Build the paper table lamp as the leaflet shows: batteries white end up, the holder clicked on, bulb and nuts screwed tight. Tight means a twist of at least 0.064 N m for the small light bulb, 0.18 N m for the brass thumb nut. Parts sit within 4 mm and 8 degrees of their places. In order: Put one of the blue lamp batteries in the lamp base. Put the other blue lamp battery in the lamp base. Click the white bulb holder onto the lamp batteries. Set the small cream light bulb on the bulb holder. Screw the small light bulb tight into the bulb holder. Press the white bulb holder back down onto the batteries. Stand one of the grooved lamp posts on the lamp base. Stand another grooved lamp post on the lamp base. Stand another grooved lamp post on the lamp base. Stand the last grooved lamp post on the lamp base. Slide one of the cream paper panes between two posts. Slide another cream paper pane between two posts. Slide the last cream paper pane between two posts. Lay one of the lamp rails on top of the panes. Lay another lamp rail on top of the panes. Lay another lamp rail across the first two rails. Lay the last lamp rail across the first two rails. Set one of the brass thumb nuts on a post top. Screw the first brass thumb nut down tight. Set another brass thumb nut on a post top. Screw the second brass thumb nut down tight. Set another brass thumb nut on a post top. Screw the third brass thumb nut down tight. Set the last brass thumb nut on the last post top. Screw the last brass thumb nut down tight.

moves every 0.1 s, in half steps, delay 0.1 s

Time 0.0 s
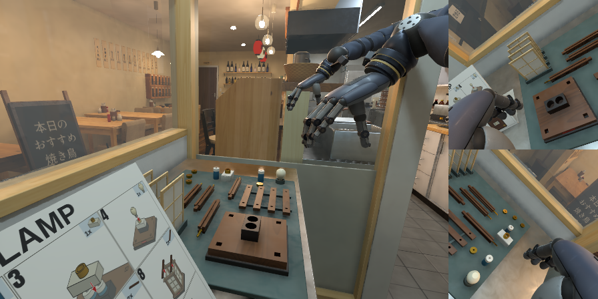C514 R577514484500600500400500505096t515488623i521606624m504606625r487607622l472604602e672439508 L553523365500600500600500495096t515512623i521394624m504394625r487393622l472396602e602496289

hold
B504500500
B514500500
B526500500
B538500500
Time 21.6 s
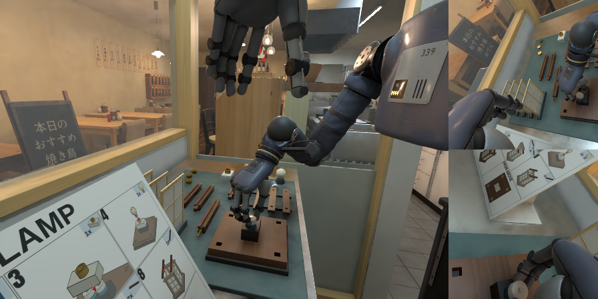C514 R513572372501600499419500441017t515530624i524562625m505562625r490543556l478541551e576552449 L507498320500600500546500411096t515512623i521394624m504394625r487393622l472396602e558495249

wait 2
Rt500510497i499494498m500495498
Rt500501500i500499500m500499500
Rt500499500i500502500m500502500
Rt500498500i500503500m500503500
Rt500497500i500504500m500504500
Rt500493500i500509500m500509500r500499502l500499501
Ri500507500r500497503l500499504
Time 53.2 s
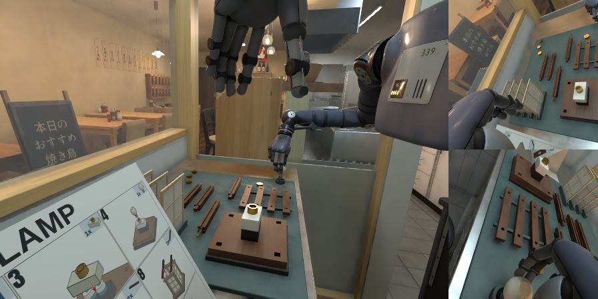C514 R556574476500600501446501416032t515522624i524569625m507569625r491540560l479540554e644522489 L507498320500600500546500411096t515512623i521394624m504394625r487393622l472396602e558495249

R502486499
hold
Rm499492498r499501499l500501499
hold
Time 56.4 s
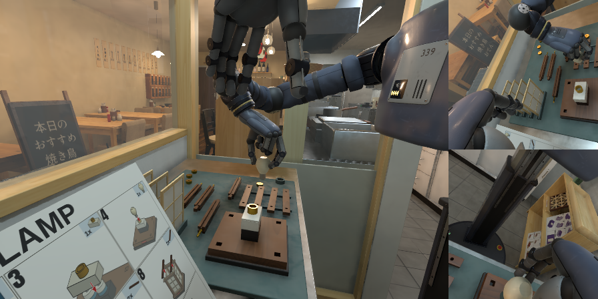C514 R522544392499600501592502461032t515522624i524569625m506569625r490543556l478542551e539507465 L507498320500600500546500411096t515512623i521394624m504394625r487393622l472396602e558495249

R476508441500466500500e461466421
R476512441498464501500e466466419
R479520448498470501500e477476429
R487534466501480502500e490498448
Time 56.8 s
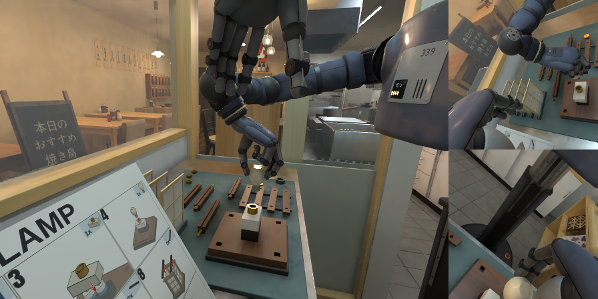C514 R516546379499600501599501487032t515522624i524569625m506569625r490543556l478542551e530499447 L507498320500600500546500411096t515512623i521394624m504394625r487393622l472396602e558495249

R495536485501490502500e496506471
R498520496e500506491
hold
hold
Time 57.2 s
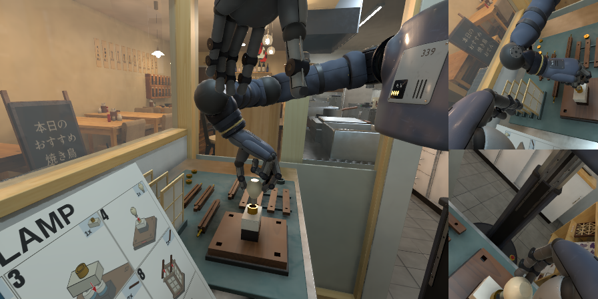C514 R515552376498600501600502494032t515522624i524569625m506569625r490543556l478542551e529500439 L507498320500600500546500411096t515512623i521394624m504394625r487393622l472396602e558495249

hold
R501504502498500501500t501516497m501493498
R499508503496500500500t501514497i499493498m501494498
R499508503t501512498m500495499
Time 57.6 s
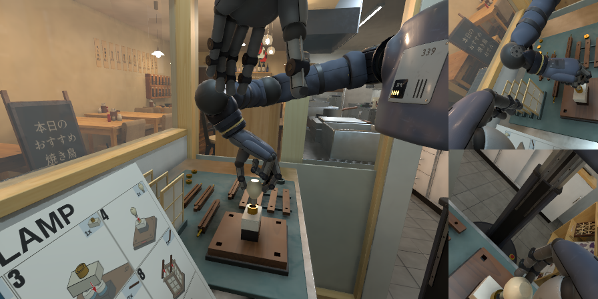C514 R515553376498600500600502494032t515522624i524569625m506569625r490543556l478542551e529500440 L507498320500600500546500411096t515512623i521394624m504394625r487393622l472396602e558495249

R501506502t501511498i499494499m500496499
R501506502t501510498i499495499
R500508500
R500508500t501509499i499495499
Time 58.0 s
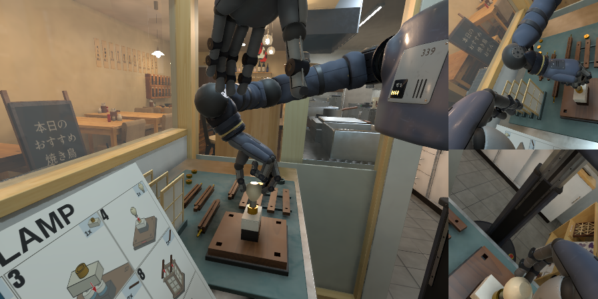C514 R515554376498600499600502494033t515521624i524569625m507569625r490543556l478542551e529501441 L507498320500600500546500411096t515512623i521394624m504394625r487393622l472396602e558495249

R500506500m500496499
R500506500m500497499
R500508500t501509498i499496499
hold
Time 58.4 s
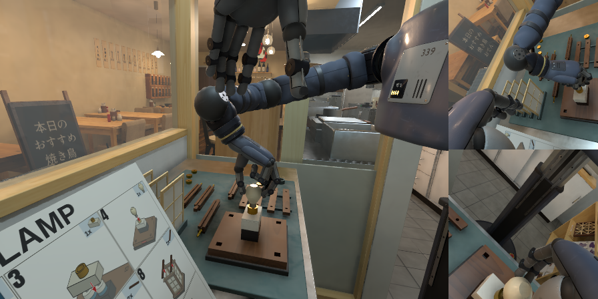C514 R515556376498600499600502494033t515521625i524569625m507569625r490543556l478542551e530502440 L507498320500600500546500411096t515512623i521394624m504394625r487393622l472396602e558495249

Rr500500501
Rt501508499
Rl500500501
hold
R500502500500508500500
R500502500500516500500
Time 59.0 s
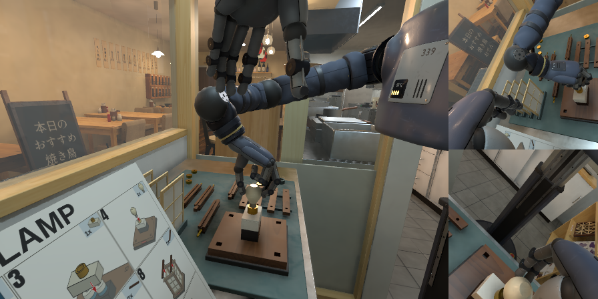C514 R515556376498600499600502493034t515521624i523569625m507569625r490543557l478542552e530502440 L507498320500600500546500411096t515512623i521394624m504394625r487393622l472396602e558495249

R500504500500526500500
R500504500500536500500
R500504500500546500500e511508539
R500504500500556500500
